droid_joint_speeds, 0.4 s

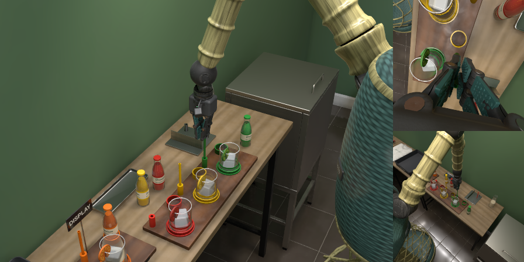R joints 143 23 -12 124 -36 -17 -54, 565 -417 1017, 1 0 -100, 91 -42 1, 6. Torso joints 792. Base. Camera 463 911 1946, 8 -82 -57, -100 -9 0

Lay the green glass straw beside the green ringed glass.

[-0.04, 0.00, 0.00, -0.01, -0.01, 0.04, 0.01, 1.00, 0.000, 0.000, 0.000, 0.000]
